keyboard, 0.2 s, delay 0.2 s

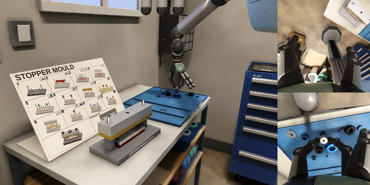R 239 362 1253, 5 100 -4, 81 -6 -58, 19, tips 0 -19 145, 23 96 135, 0 17 146, -23 96 135. L 45 -28 399, 0 100 0, 15 0 99, 126, tips 0 76 145, 23 -74 147, 0 -74 147, -23 -74 147. Base. Camera 418, 0 31 95, 100 -1 0

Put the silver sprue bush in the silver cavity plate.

R> r3 x14 index 0 -3 1
